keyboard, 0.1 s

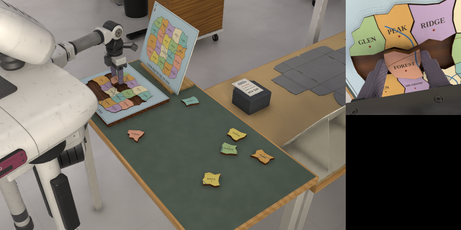R -243 934 1434, -1 100 0, 55 1 -83, 52. Base. Camera 973, 0 62 78, 100 1 0

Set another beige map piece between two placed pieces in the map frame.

> f2 x10
